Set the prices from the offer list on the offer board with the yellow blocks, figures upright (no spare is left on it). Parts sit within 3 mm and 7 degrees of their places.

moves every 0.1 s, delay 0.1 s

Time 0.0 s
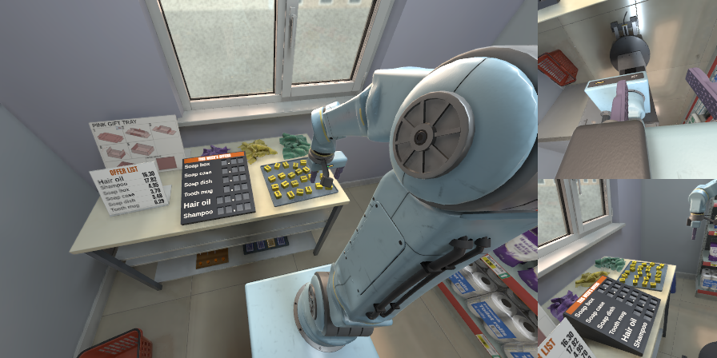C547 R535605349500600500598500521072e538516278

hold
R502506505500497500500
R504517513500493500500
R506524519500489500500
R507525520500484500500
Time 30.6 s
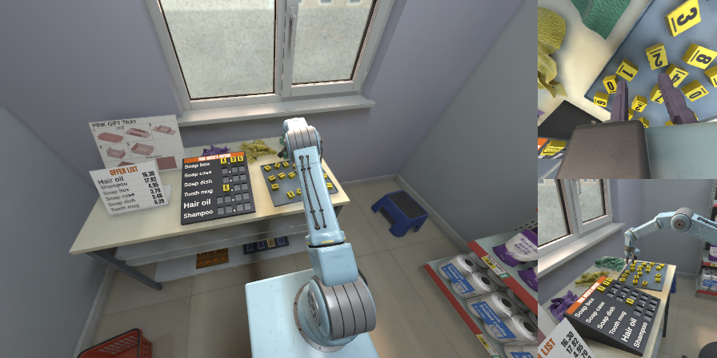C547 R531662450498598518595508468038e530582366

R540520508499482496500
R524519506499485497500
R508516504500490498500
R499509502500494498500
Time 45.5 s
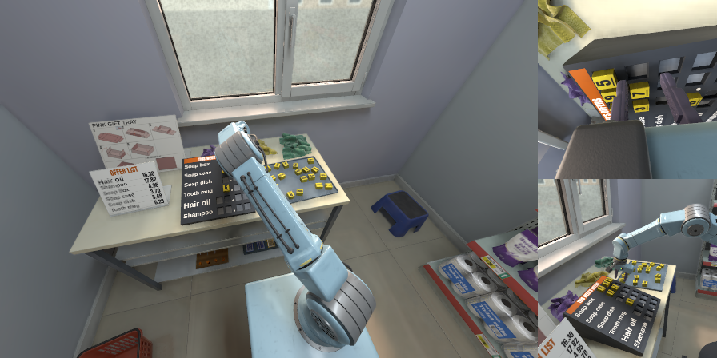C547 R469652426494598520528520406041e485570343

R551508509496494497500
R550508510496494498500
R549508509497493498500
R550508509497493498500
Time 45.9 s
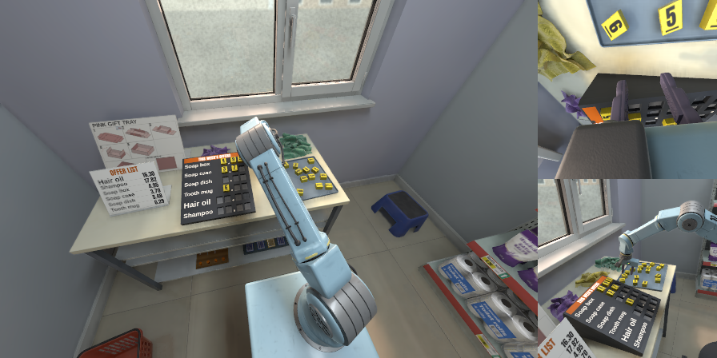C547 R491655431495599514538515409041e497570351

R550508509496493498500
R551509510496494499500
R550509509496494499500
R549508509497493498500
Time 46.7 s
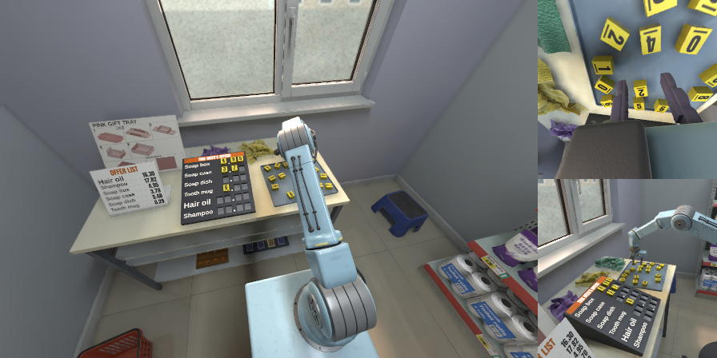C547 R534663439498600503557504418041e525580364

R540518507497494499500
R524519504
R508516501
R500509500
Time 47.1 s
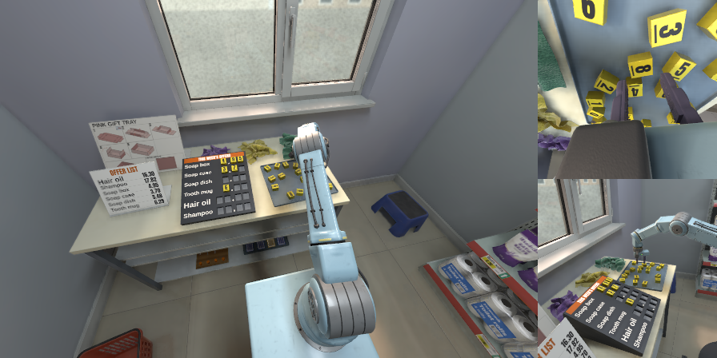C547 R548669441498600500562501422041e532588368

R500503500500500500500
hold
hold
R499506500
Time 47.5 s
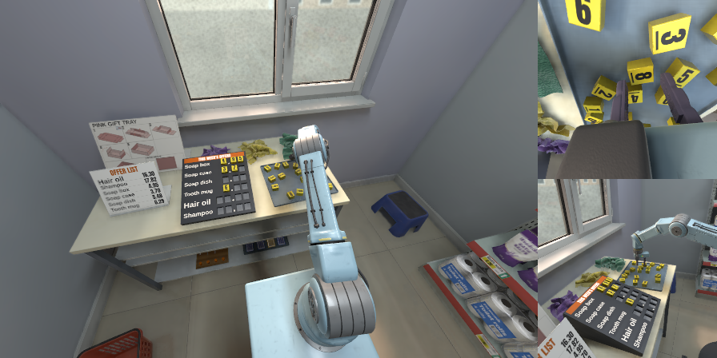C547 R548672441499600500562501422041e533589368

R499512500500499499500
R499513500
R500508501500500500460
R500504500
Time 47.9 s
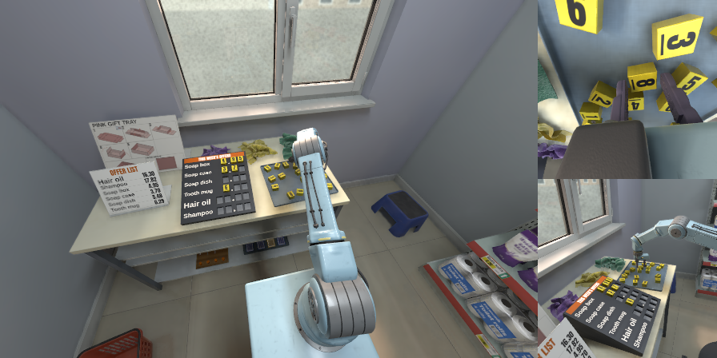C547 R548676441499600500563500422041e532591369

R500503500
hold
hold
hold
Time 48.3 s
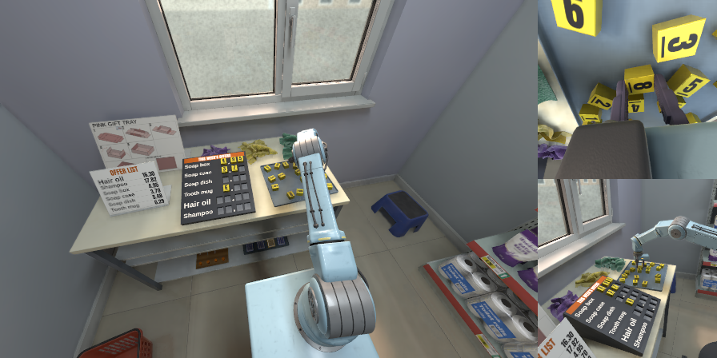C547 R548677441499600500563500422032e533592369

hold
R499488500501496500500
R498475500501491500500
R493474497501486500500
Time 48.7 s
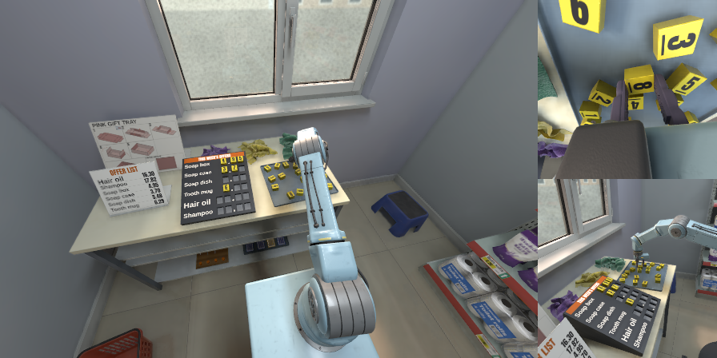C547 R547671441499600501568501426032e532588368

R487484494501483500500
R482489492502481500500e488480492
R480491491502481500500
R479494490502481500500
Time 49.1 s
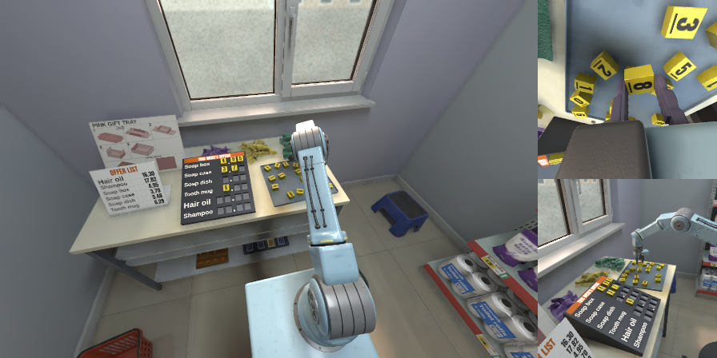C547 R541666438498600503585503447032e529579364

R479495490502481500500
R479495490502481499500
R479495491502481499500
R479496491502481499500
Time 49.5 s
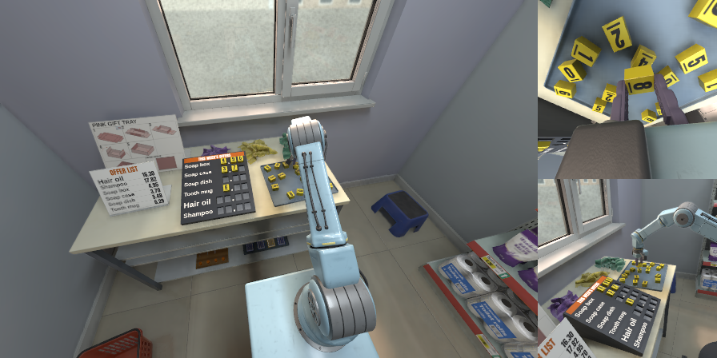C547 R531664434498600506596504474032e525572361

R479496491502481499500
R478496490502481499500
R479496490502482499500
R479496490502481499500
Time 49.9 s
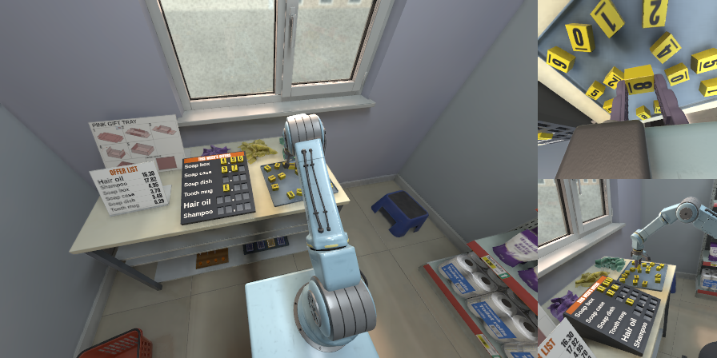C547 R523662430497600508600503499032e523568358

R479496491502481499500
R479496491502481498500
R479496490502481498500
R479497490502482498500
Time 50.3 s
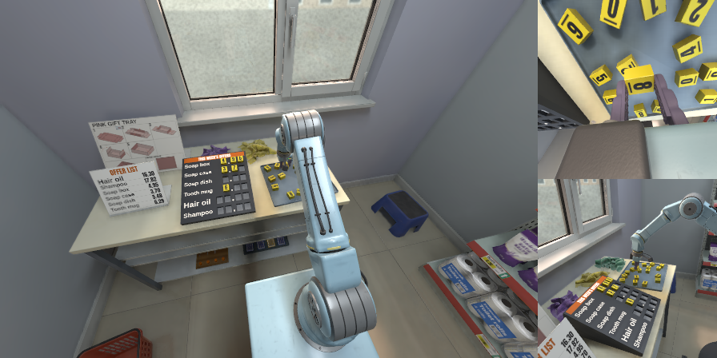C547 R513660425497599511595500531032e520562354

R479496490502481498500
R478496490502481498500
R479496491502481498500
R479497491502482498500
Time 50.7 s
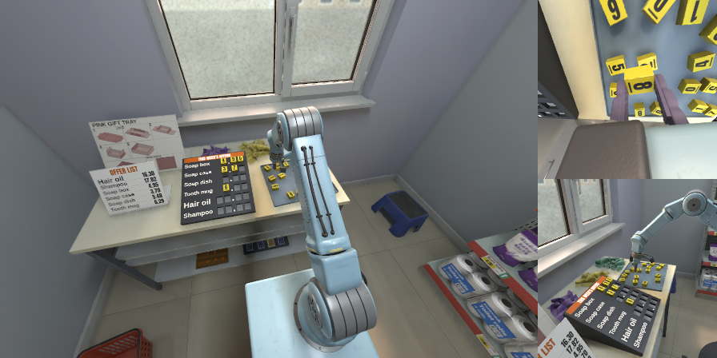C547 R505659421496599513585496553032e518559351

R479497490503481498500
R478496490503481498500
R479496490502481497500
R479497491502482497500
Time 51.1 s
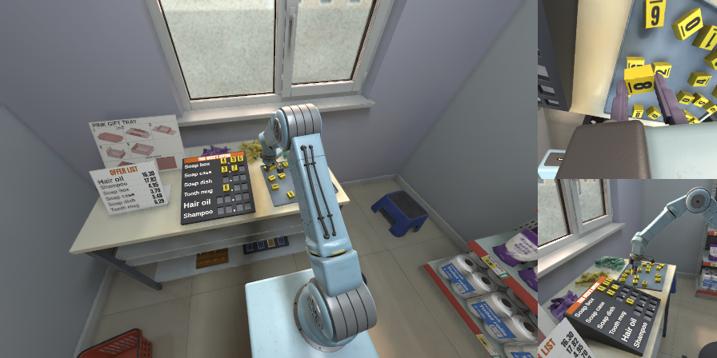C547 R495657417496599516563490577032e515555348

R479496490503482497500
R479496490503481497500
R478496490502481497500
R479497491502482497500
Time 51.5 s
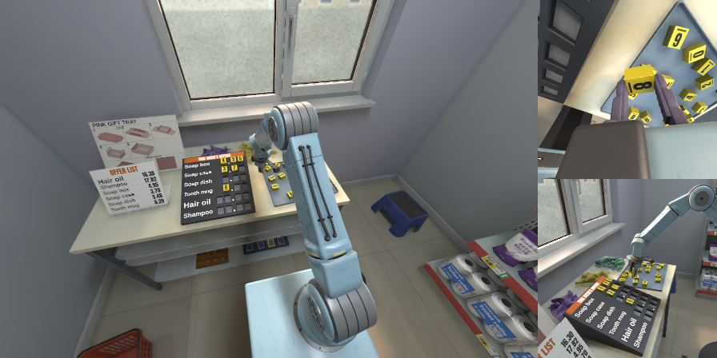C547 R486655412495598519539484591032e512553345

R478497491503482497500
R478497491503482496500
R479497490503481496500
R478498490503481496500
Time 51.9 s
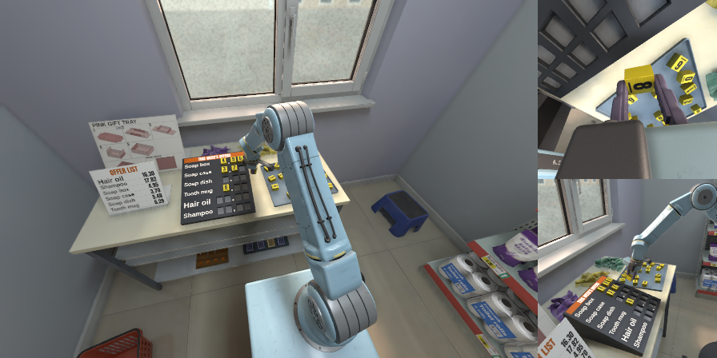C547 R477654409495598522515479597032e510552343

R479500491503482496500
R479503492502482496500
R481506494502483496500
R488510498502489498500
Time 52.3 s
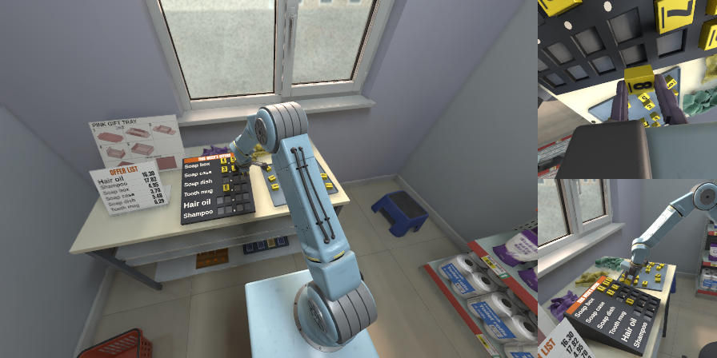C547 R468655405494597524483475595032e505552341

R495513502
R500509503
hold
hold
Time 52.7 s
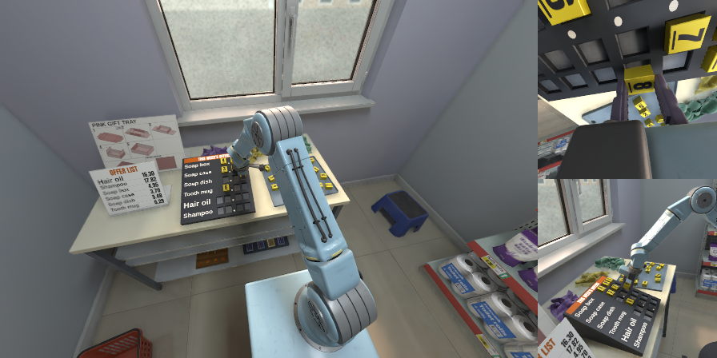C547 R466659405494597525480474595032e504555343

hold
R500506502
R500511503
R500513503
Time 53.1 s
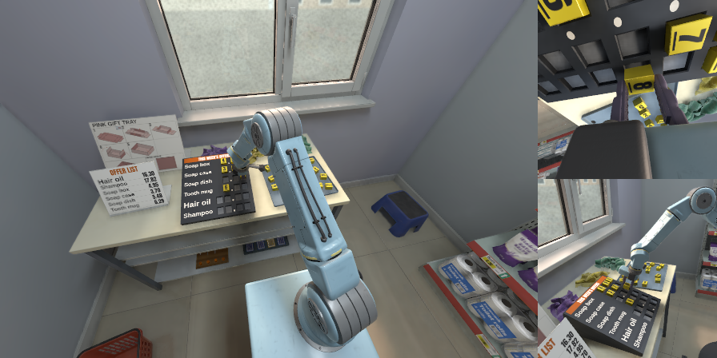C547 R466661406494597525480474595032e503556344

R500510502500499500510
R500506501500500500506
hold
hold
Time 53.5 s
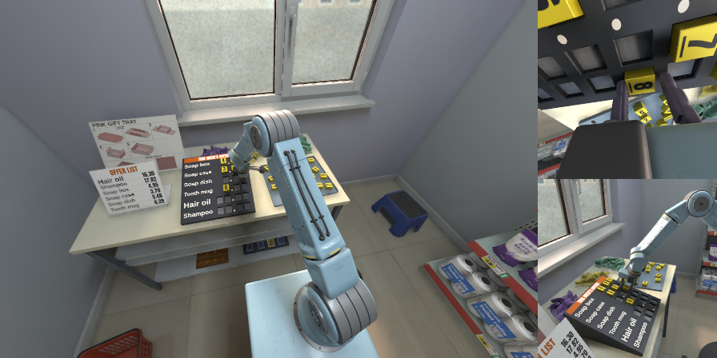C547 R466664406493597525480474595038e502558345

hold
hold
R501489497
R505479496499501500503
R519481508496506501500
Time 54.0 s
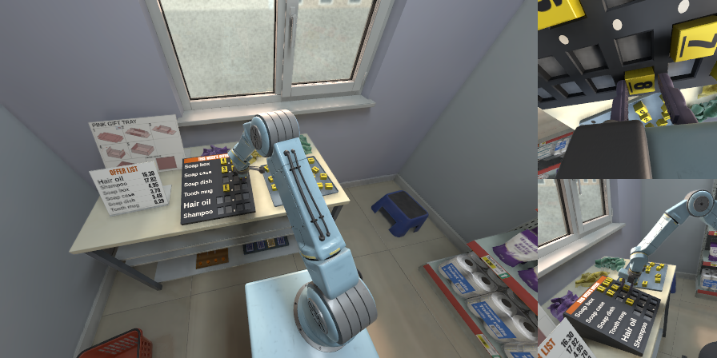C547 R466661406493597525480474595038e504555343

R533492524494511501500
R542502534493514501500
R542506535492514501500
R542509536492514501500
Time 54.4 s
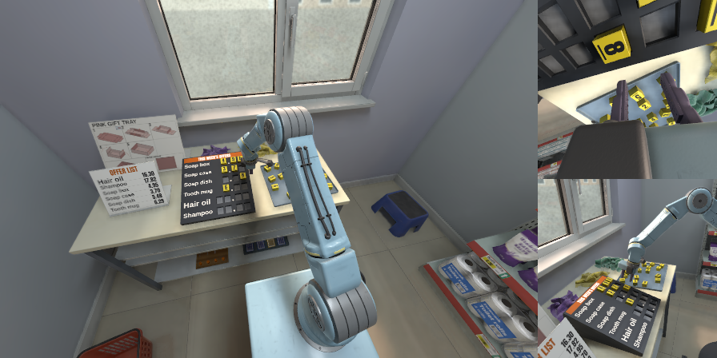C547 R480658416496598517496483598041e515560351

R541510535493514501500
R541511535493515500500
R541512535493515499500
R536516531493514499500
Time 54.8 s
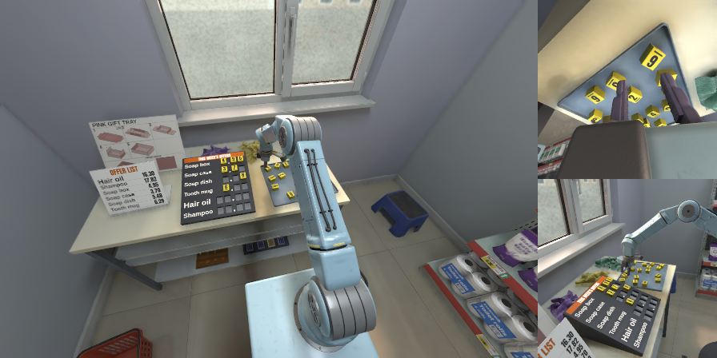C547 R498662431497600506518494598041e522574362

R530519526494513499500
R518519516497508499500
R506515505499503500500
R500508500
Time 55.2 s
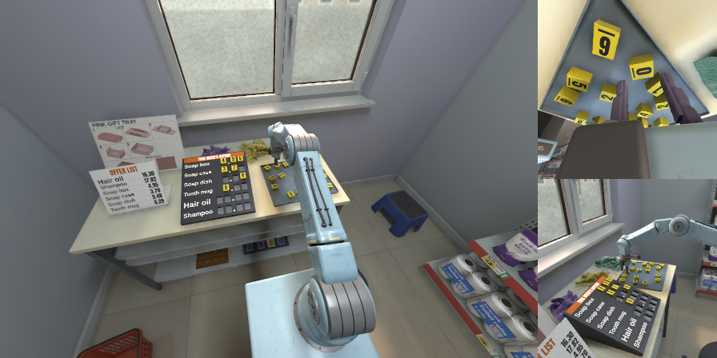C547 R508670441499600499533501595041e525589367

hold
hold
hold
hold
R500507500
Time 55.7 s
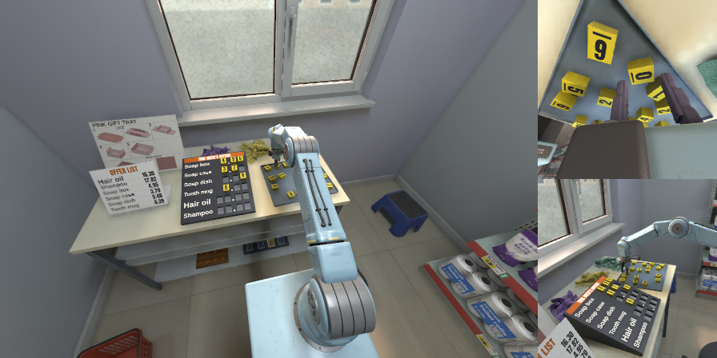C547 R508671441499600499533501594041e525589367

R500513500501500499500
R500514500
R500509500500500500460
R500505500
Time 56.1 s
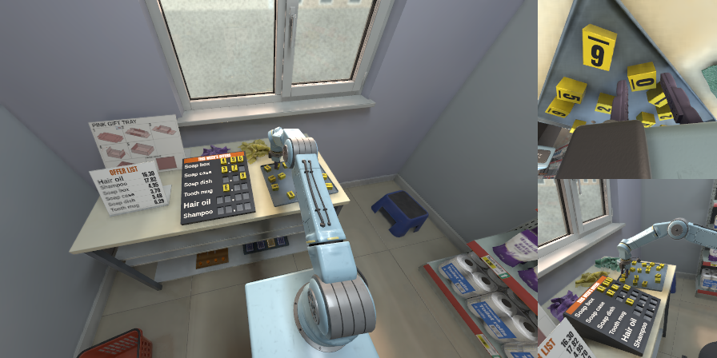C547 R508675441499600500533500594041e525591368

R500502500
hold
hold
hold
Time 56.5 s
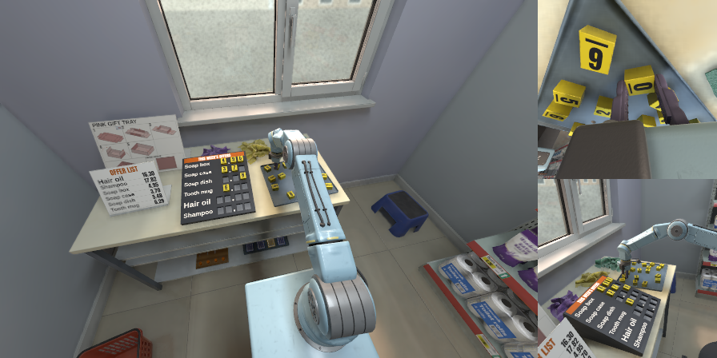C547 R508676441499600500533500594032e525592368

hold
R500487500
R497474498500499500500
R484468492503494500500
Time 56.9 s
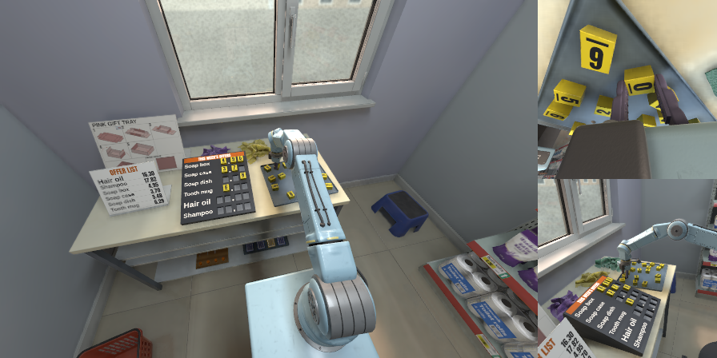C547 R508673440499600500533500594032e525588367

R470472484505489501500
R460475479507486501500
R458479478507485501500
R457482477507485500500
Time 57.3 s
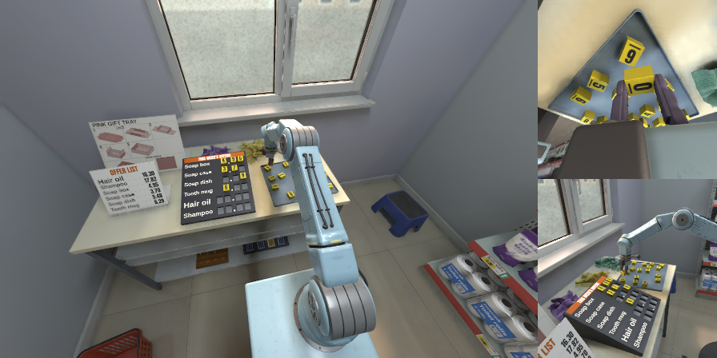C547 R495661433498600508517493598032e519572360

R457483477507486500500
R457484477507486499500
R456486478507486499500
R456490479507486499500
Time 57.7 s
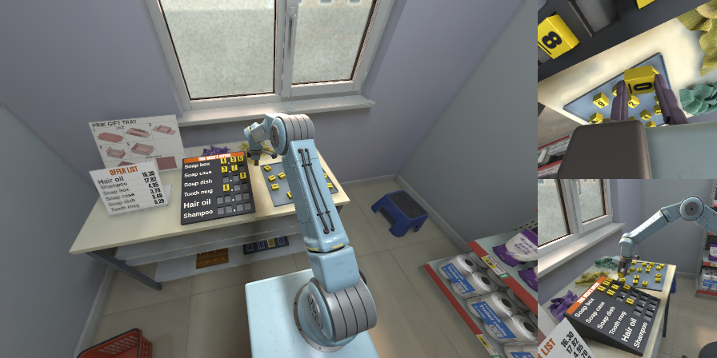C547 R477654423496598518495482598032e511562351

R461496482506487499500
R476505491504492499500
R491511500
R500509503
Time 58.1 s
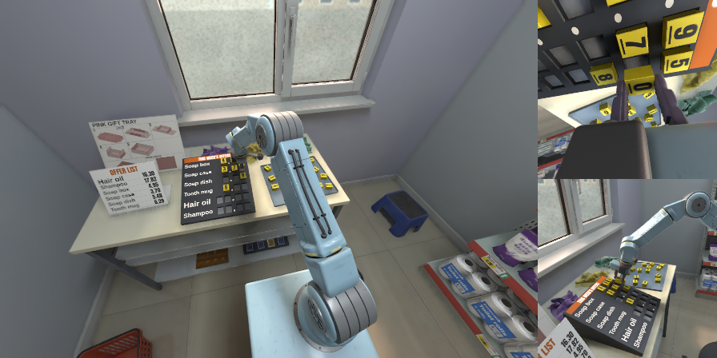C547 R463654417494597525480475595032e504561348

hold
hold
hold
R500507501
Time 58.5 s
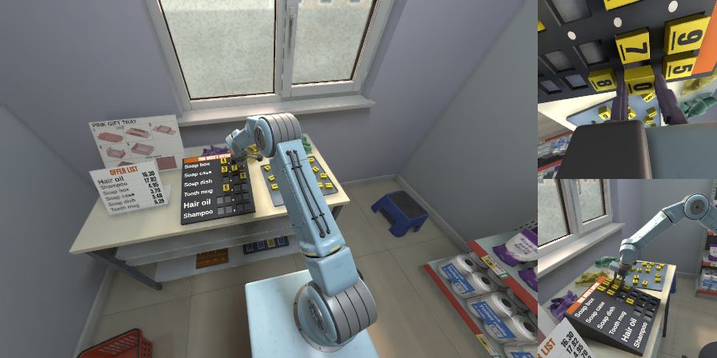C547 R463655418494597525480475595032e504562349

R499512503501500499500
R499513503
R499509502501500500510
R500506501500500500506
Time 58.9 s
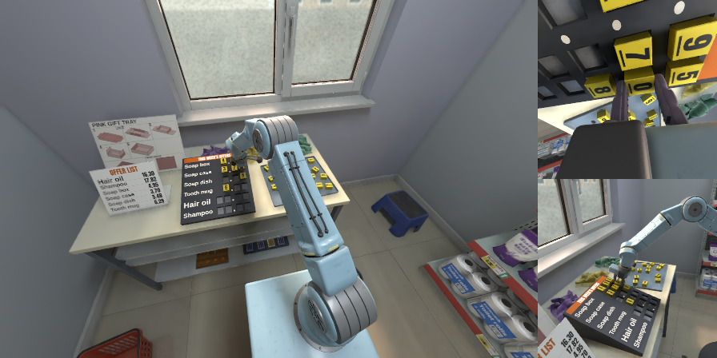C547 R463660419494597526480474594032e503564350

hold
hold
hold
hold
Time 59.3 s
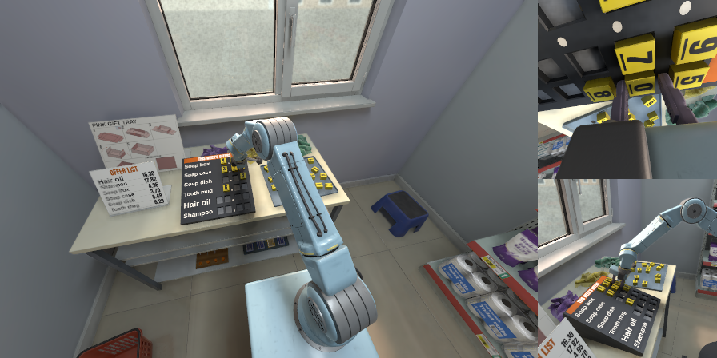C547 R463661419495597525480474595038e503565350

R501489496499504501500
R503480493498508502503
R509482493497513503500
R516492496495517504500
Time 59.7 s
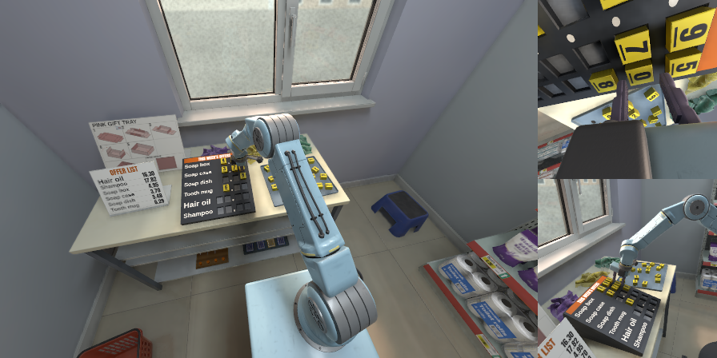C547 R465655417495597524491476597041e504560348

R521500499494518503500e506496500
R522503499495518503500
R521506499495519503500
R522507500495519502500
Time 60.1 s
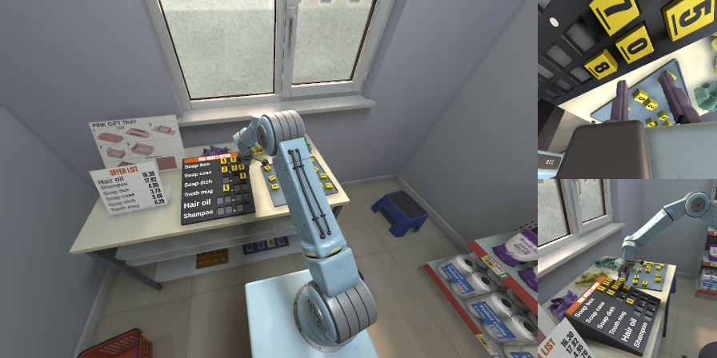C547 R474656416495598517520484597041e507559348

R522508500495519502500
R520508500495518502500
R521507501496518501500
R521508501496519501500
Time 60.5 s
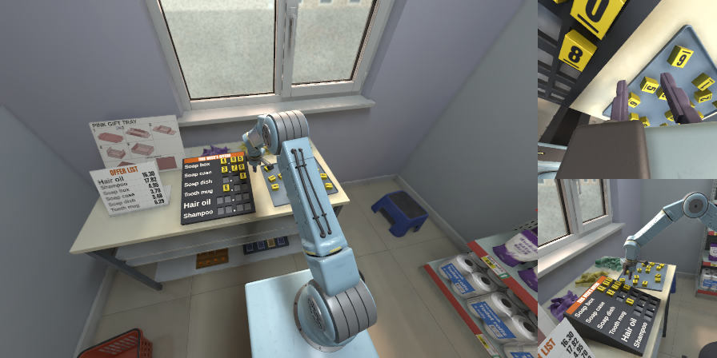C547 R483659417497599511546492588041e510561350

R520509500495519501500
R521509500495519501500
R519510500496518500500
R519510500496518500500
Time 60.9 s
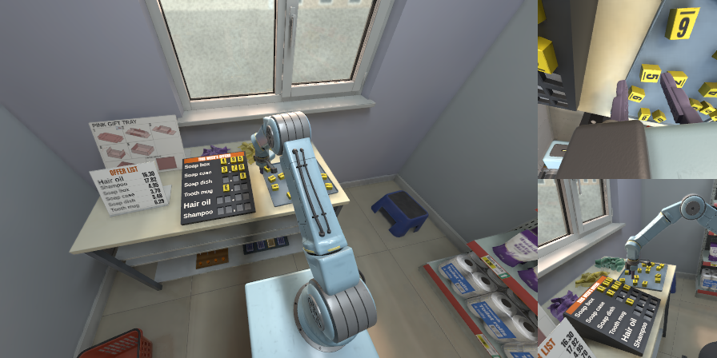C547 R491663417498600505567497574041e512562352

R517513500496519500500
R515515500496518499500
R508516499497511499500
R502515500499503500500
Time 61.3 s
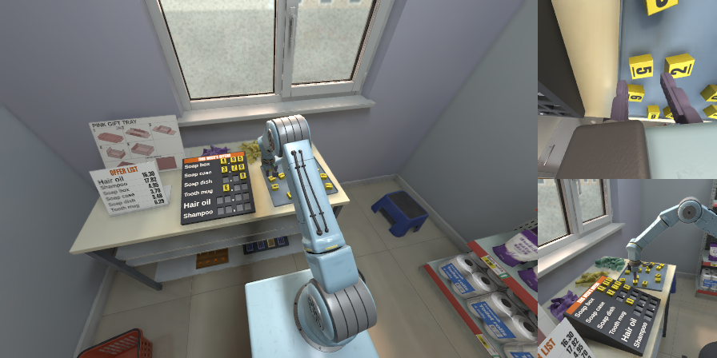C547 R498669417499600499584501554041e512567355

R500510500
R500503500
hold
hold
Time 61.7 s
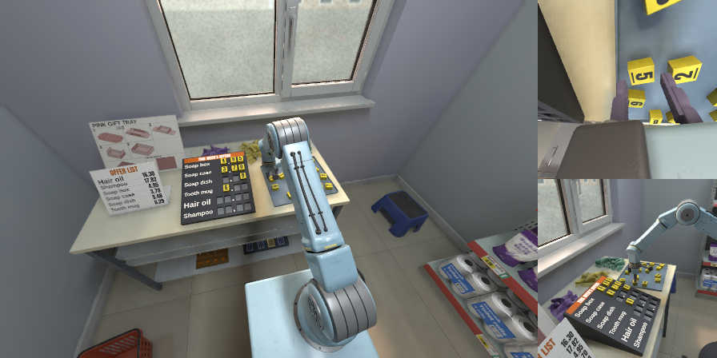C547 R498672417499600499584501554041e512569356

R500507501
R500512501
R500513500
R500509500500500500460
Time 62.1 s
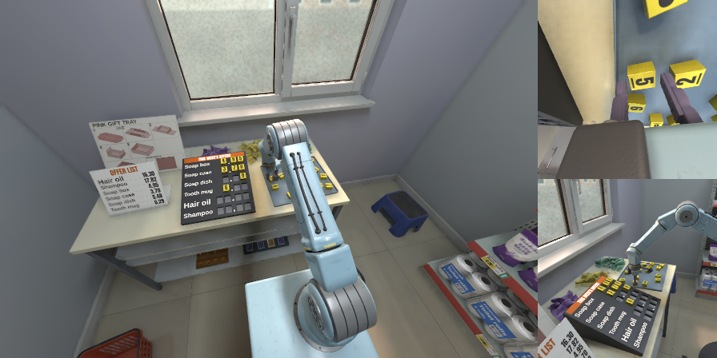C547 R498675417499600499584501554041e512570357

R500504500
R500502500
hold
hold
